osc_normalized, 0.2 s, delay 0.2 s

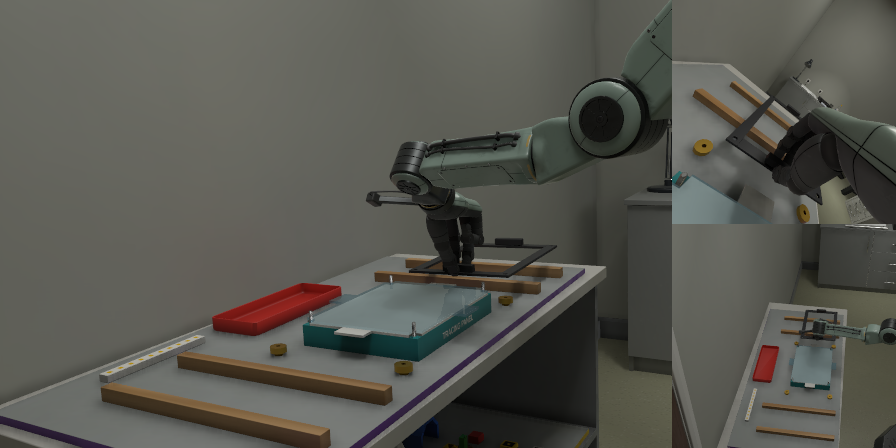R 548 -500 80, -11 -22 -97, -34 -91 24, 9, tips 20 42 148, 31 71 150, 9 70 150, -14 52 67. Base. Camera 453 878 370, 22 -96 -15, -97 -22 -6

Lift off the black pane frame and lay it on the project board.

[0.000, 0.002, -0.034, 0.000, 0.000, 0.000, 1.00, 0.000, 0.000, 0.000, 0.000, 0.000, 0.000, 0.000, 0.000, 0.000, 0.000, 0.000, 0.000, 0.000, 0.000, 0.000]
